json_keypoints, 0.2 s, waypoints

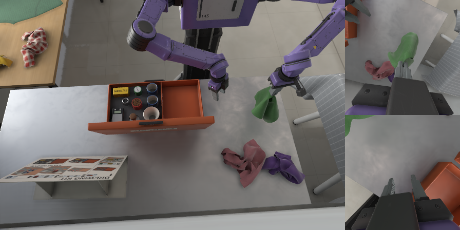R 422 -1 102, 17 18 -97, 72 -70 0, 45. L 499 196 243, 1 -1 -100, -15 99 -1, 2. Base. Camera 958 -258 1111, -40 2 -92, 7 100 -1
{"right": {"points": [400.7, -22.4, 218.3, 398.1, 21.3, 101.9, 445.0, -24.1, 102.1]}, "left": {"points": [498.2, 196.6, 363.4, 497.5, 206.8, 243.4, 500.9, 184.8, 243.5]}, "base": [0.0, 0.0, 0.000]}

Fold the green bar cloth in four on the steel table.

{"right": {"points": [400.8, -22.2, 218.4, 398.3, 21.5, 102.0, 445.2, -23.9, 102.2]}, "left": {"points": [498.2, 196.4, 363.5, 497.7, 205.5, 243.4, 500.7, 185.7, 243.6]}}
